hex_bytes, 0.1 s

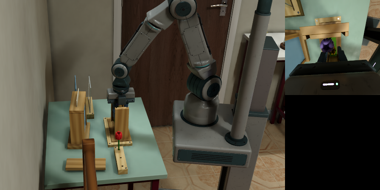R -52 901 1374, -1 100 1, 98 1 18, 33. Camera 993, 2 50 86, 100 -5 0

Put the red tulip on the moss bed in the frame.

8007FC800800800800B36
